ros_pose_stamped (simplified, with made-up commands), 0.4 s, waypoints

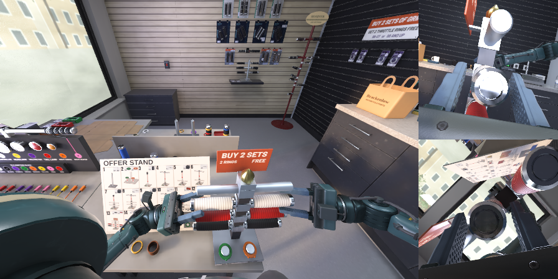R 428 -83 234, -9 98 -19, -46 -21 -86, 51. L 321 152 235, 39 -82 41, -90 -43 -1, 51. Base. Head 22 34. Camera 111 33 626, 77 31 -56, 38 -93 0
right_pose: {position: {x: 0.4283, y: -0.0826, z: 0.2344}, orientation: {x: -0.756, y: 0.156, z: 0.184, w: 0.608}}
right_gripper: {position: 0.0514}
left_pose: {position: {x: 0.3210, y: 0.1517, z: 0.2350}, orientation: {x: 0.456, y: -0.293, z: 0.713, w: 0.445}}
left_gripper: {position: 0.0506}
base: {forward: 0.0000, left: 0.0000, turn_left: 0.000}
head: {pan: 0.387, tilt: 0.593}

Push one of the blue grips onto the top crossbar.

right_pose: {position: {x: 0.4360, y: -0.1319, z: 0.2420}, orientation: {x: -0.765, y: 0.163, z: 0.172, w: 0.599}}
left_pose: {position: {x: 0.3041, y: 0.1866, z: 0.2409}, orientation: {x: 0.456, y: -0.293, z: 0.713, w: 0.445}}
